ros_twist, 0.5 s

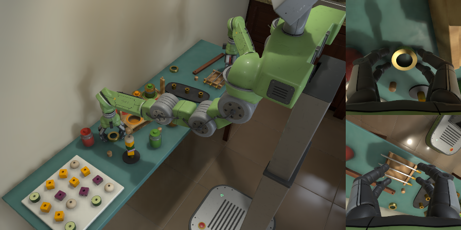R 402 -474 139, -1 0 -100, -47 88 0, 60, tips 18 -38 147, 18 38 147, -18 38 147, -18 -38 146. L 648 262 16, 0 0 -100, -63 -78 0, 60, tips 18 38 147, 18 -38 146, -18 -38 146, -18 38 146. Base. Camera -132 903 1131, 39 -59 -70, -82 -57 3

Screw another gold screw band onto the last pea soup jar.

right_twist: {linear: {x: 0.000, y: 0.000, z: 0.000}, angular: {x: 0.00, y: 0.00, z: 0.00}}
right_gripper: {position: 0.060}
right_thumb: {thumb_x: 0.000, thumb_y: 0.000, thumb_z: 0.000}
right_index: {index_x: 0.000, index_y: 0.000, index_z: 0.000}
right_middle: {middle_x: 0.000, middle_y: 0.000, middle_z: 0.000}
right_ring: {ring_x: 0.000, ring_y: 0.000, ring_z: 0.000}
left_twist: {linear: {x: 0.000, y: 0.000, z: 0.000}, angular: {x: 0.00, y: 0.00, z: 0.00}}
left_gripper: {position: 0.036}
left_thumb: {thumb_x: 0.000, thumb_y: -0.027, thumb_z: 0.000}
left_index: {index_x: 0.000, index_y: 0.027, index_z: 0.000}
left_middle: {middle_x: 0.000, middle_y: 0.027, middle_z: 0.000}
left_ring: {ring_x: 0.000, ring_y: -0.027, ring_z: 0.000}
cmd_vel: {linear: {x: 0.000, y: 0.000}, angular: {z: 0.000}}
